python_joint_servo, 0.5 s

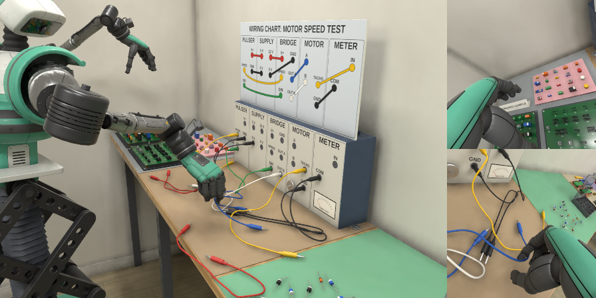R joints 96 110 -113 135 36 -81 116, 316 -482 67, 11 3 -99, 21 -98 0, 6, tips 15 32 125, 15 64 125, 7 43 74, -10 41 66, -21 39 60. L joints 98 41 -62 108 66 -100 59, 512 113 353, 0 0 -100, -100 0 0, 96, tips 15 12 123, 21 -106 124, 4 -106 125, -13 -107 122, -28 -104 102. Torso joints 254. Base. Camera -320 -1164 510, 67 67 -31, 70 -71 -1
right.servo_j([1.678, 1.922, -1.973, 2.350, 0.623, -1.409, 2.017])
right.gripper.move(0.006)
right.move_thumb(0.015, 0.032, 0.125)
right.move_index(0.015, 0.064, 0.125)
right.move_middle(0.007, 0.043, 0.074)
right.move_ring(-0.010, 0.041, 0.066)
right.move_little(-0.021, 0.039, 0.060)
left.servo_j([1.718, 0.708, -1.087, 1.880, 1.150, -1.748, 1.022])
left.gripper.move(0.096)
left.move_thumb(0.015, 0.012, 0.123)
left.move_index(0.021, -0.106, 0.124)
left.move_middle(0.004, -0.106, 0.125)
left.move_ring(-0.013, -0.107, 0.122)
left.move_little(-0.028, -0.104, 0.102)
torso.move(0.254)
base.move(0.000, 0.000, 0.000)

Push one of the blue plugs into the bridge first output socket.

right.gripper.move(0.000)
right.move_thumb(0.015, 0.041, 0.125)
right.move_index(0.016, 0.054, 0.125)
right.move_ring(-0.010, 0.041, 0.065)
right.move_little(-0.022, 0.039, 0.059)
